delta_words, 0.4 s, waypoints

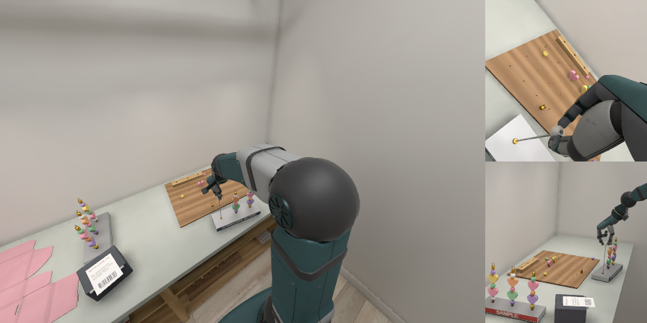R -108 528 497, 16 99 -4, -59 12 80, 5, tips 15 32 124, 16 61 125, 6 44 66. Base. Camera 717, 0 57 82, 100 0 0

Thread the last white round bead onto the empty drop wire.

R right 1 down 28 near 1 tipaway 0 close 5t501505499i500496499m500500500 B500500500
